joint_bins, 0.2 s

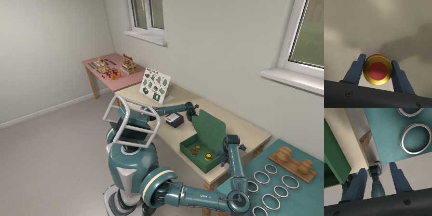R joints 88 53 -76 100 -87 104 -128, 458 -262 938, -4 0 -100, -8 -100 0, 44. L joints 84 24 -83 49 -105 73 -154, 684 230 846, 31 0 -95, 0 -100 0, 47. Torso joints 303. Base. Camera -177 -657 1829, 44 71 -55, 82 -57 -8

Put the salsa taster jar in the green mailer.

128 128 128 128 128 128 128 101 128 160 132 181 130 133 159 89 128 128 128 128
